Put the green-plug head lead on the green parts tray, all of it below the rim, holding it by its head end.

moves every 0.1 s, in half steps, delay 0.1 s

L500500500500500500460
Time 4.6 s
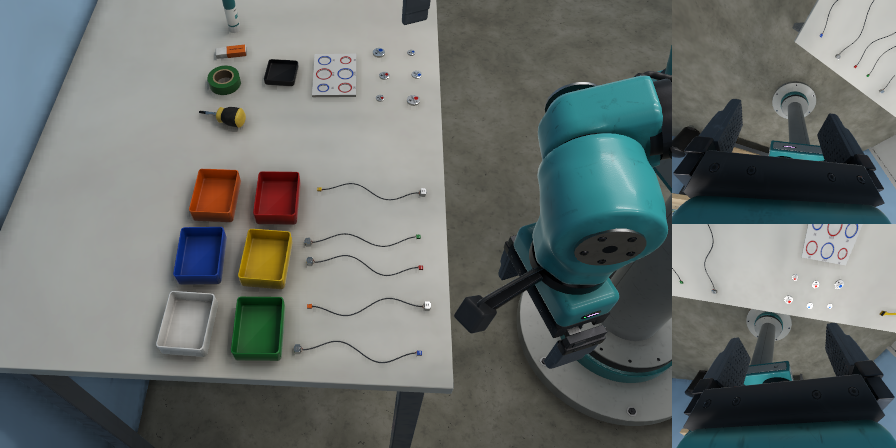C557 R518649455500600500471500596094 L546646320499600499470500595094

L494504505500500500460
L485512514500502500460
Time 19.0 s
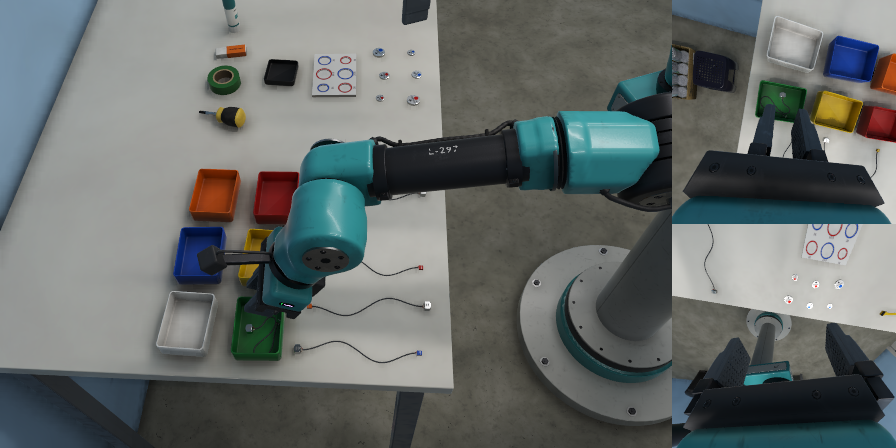C557 R518649455500600500471500596094 L465680342449586500501500600024

hold
hold
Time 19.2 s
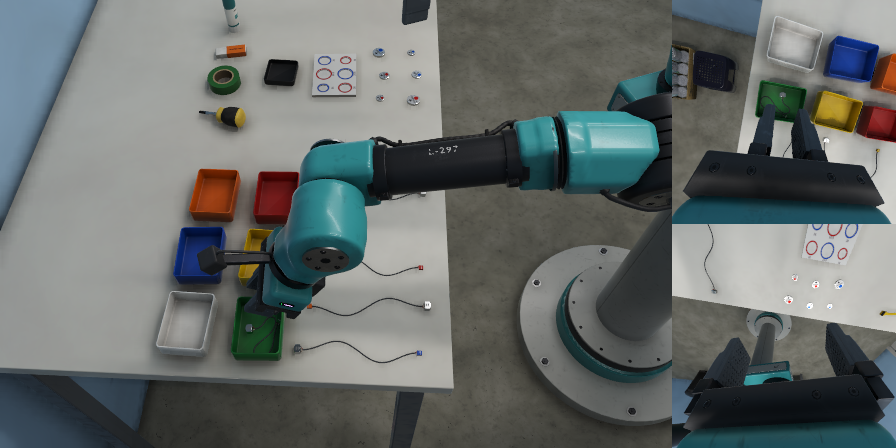C557 R518649455500600500471500596094 L465680342449586500501500600024

done
